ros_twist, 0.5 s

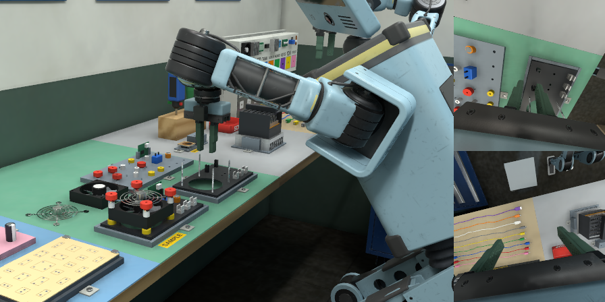R 376 -480 273, 0 0 -100, 0 100 0, 110. L 479 133 75, -1 0 -100, -100 0 1, 25. Base. Camera -185 1335 470, 43 -86 -28, -89 -46 4

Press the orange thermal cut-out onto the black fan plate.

right_twist: {linear: {x: 0.000, y: 0.000, z: 0.000}, angular: {x: 0.00, y: 0.00, z: 0.00}}
right_gripper: {position: 0.110}
left_twist: {linear: {x: 0.233, y: -0.059, z: -0.013}, angular: {x: 0.00, y: -0.01, z: -0.02}}
left_gripper: {position: 0.025}
cmd_vel: {linear: {x: 0.000, y: 0.000}, angular: {z: 0.000}}
